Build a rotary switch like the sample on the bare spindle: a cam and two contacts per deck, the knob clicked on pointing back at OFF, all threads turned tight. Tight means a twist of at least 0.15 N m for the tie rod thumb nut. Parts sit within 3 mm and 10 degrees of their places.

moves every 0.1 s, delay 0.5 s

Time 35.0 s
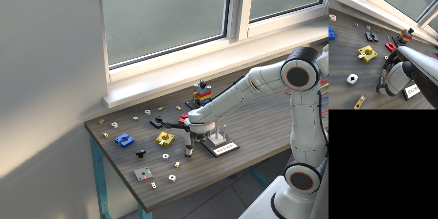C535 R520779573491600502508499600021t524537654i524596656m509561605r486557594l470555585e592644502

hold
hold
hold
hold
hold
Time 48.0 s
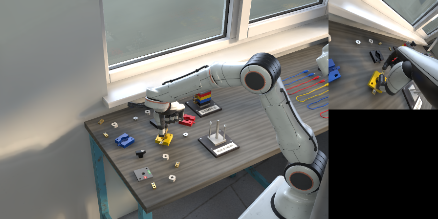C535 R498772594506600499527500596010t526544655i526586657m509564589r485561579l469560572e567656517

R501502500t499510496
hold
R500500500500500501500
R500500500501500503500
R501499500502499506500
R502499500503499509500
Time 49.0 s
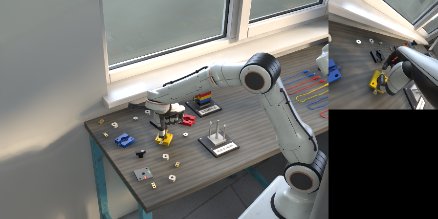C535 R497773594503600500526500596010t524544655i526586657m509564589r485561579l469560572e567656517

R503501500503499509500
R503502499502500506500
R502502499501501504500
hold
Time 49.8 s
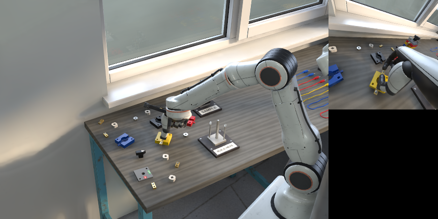C535 R497774594476597508524498597010t524544655i526586657m509564589r485561579l469560572e577650513

Rt500499500i500501500
Rt500498500
Rt500497500i500503500
Rt500495500i499506500m500499505r500498503l501498503
Rt500498500m500499508r500499505l500498504
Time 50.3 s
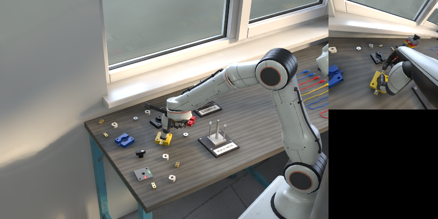C535 R497775594475597508525498597010t524544655i526586657m509564589r485561579l469560572e577650513

Rm500500508r501496506l501497508
Rm500500508r500498508l500499505
Ri500500499m500499507r500500506l500500504
Rm499499506r500500506l501500502
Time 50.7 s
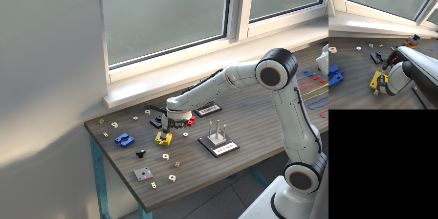C535 R497775594475597508525498597013t524542655i525588657m509564590r485561579l469559573e577650513

Rt500501500r500500503l501500502
Rr500500503l501500502
Rm500500501r500500502l500500502
hold
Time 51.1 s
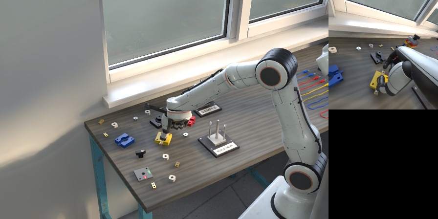C535 R497775594475597508525498597016t524540655i525593657m509563601r486557588l469556580e577650513

R501499499l501499501
R501494496l501499501
R502488490500501500500
R504482477500502500500
R506479464500503500500
R508483455500504499500
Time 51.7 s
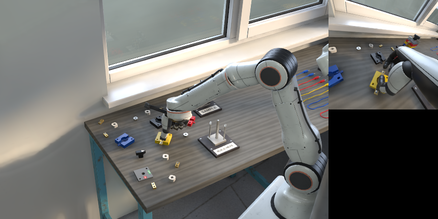C535 R497775594475597508525498597015t524541655i525593656m509562605r486557594l469556584e577650513

R508489449500505499500
R508495448500505499500
R509498446499505499500
R509500446499505499500
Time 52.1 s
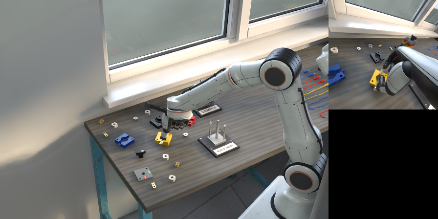C535 R498770589475597508526498597015t524541655i525593656m509562605r486557594l470555585e581648509

R508501447499505499500
R508503448498504499500
R508507451498504499500
R507510457498504499500
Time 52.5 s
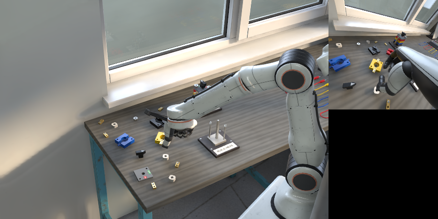C535 R501765568476596512533497594015t524541655i525593656m509562605r486557594l470555585e588644500

R506512465498503499500
R505511475498502499500
R504509482
R502505491
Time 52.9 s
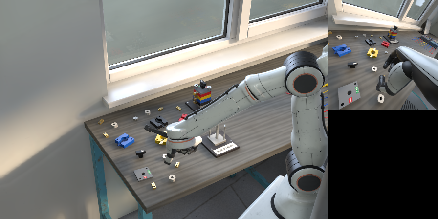C535 R504765545478596514540496592015t524541655i525593656m509562605r486557594l470555585e591643495

R501502496499500500500
hold
hold
hold
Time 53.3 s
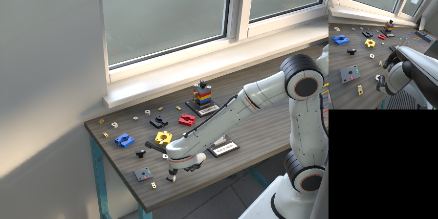C535 R506770530479597515545496589015t524541655i525593656m509562605r486557594l470555585e588644492

hold
hold
hold
R501500501
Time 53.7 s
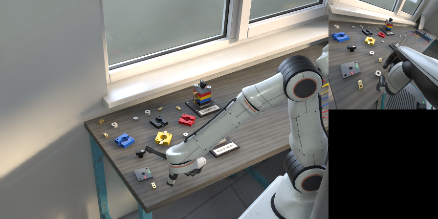C535 R506771527479597514545497589015t524541655i525593656m509562605r486557594l470555585e587644491

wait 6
R498502502500501500500
R495505503
R493508504
R492509504
R495507503
R498505501
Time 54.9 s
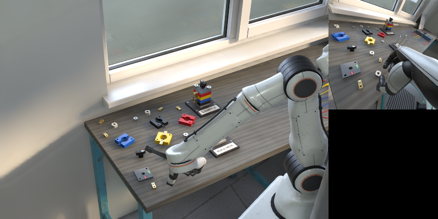C535 R506772527479597514545497589015t524541655i525593656m509562605r486557594l470555585e587644491

hold
hold
R501499501
hold
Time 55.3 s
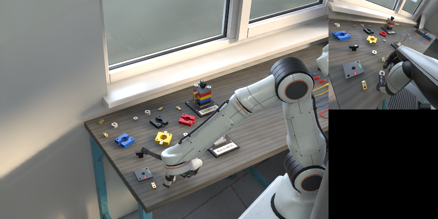C535 R503775529480597514546497589015t524541655i525593656m509562605r486557594l470555585e582646491

hold
hold
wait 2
Rt500505499i500495500
hold
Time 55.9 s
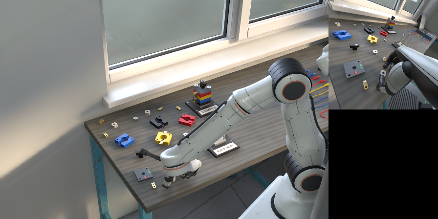C535 R503776529480597514546497589015t524541655i525593656m509562605r486557594l470555585e581646491

Rt500504500i500495500
Ri501495500
Rt500501500i501495500
Rt500502500i501495500
Rt500503500i500495500
Rt500500499i500498499
Rt500504498i500495497m500500497r500500497l500500498
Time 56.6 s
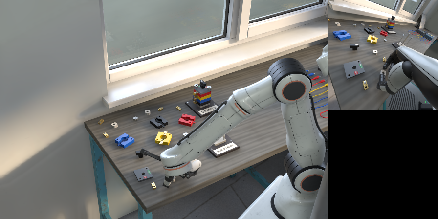C535 R503776529480597514546497589008t524546655i525588657m509562605r486557594l470555585e581646491

Rt501507496i501492495m500499495r500500496l501500496
Rt501509496r500500496l501501496
Rt501511496i502491496m500500495r500500496l501501496
Rm500500495r500500496l501501496
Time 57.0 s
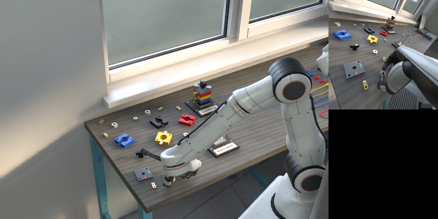C535 R503776529480597514546497589005t524546655i525584658m509562605r486557594l470555585e581646491

Rm500500496r500500496
Rm500500496r500501496l500501497
Rm500500496r500501496l500501497
Ri501490495m500500496r500501496l500501497
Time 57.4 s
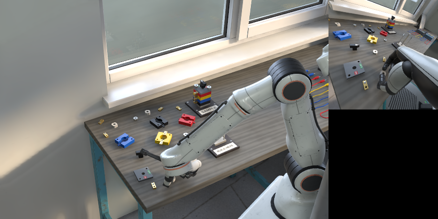C535 R503776529480597514546497589005t525546655i525584657m509561600r486557590l470556580e581646491

R501497501500501500500m500501497r499501496l500501497
R501494503
R499488511500503500500m500502498r499502498l500501499
R497481522500507500500
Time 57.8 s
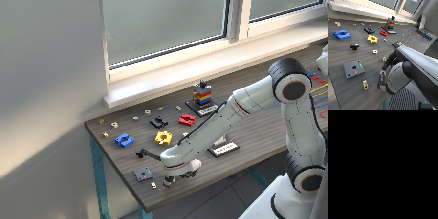C535 R503776529480597514546497589005t525546655i526584657m509561594r486557585l470557576e581646491

R496479534500510501500
R495481543501513501500m500501499r500502499
R494487548501515500500
R492492550501516500500
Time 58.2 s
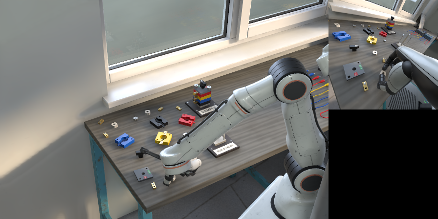C535 R503775530480597514547497588006t525546655i525584657m509562591r486558581l469559573e581646491

R493495550501515501500
R493496551502515501500
R493499549502515500500
R493504548502515500500
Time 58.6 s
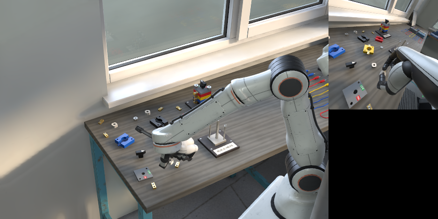C535 R501766546482597517561497579007t525546655i525584657m509564589r486561580l469559572e581646495

R494509541502512501500
R496511534502510501500
R498510522502507501500
R499508511
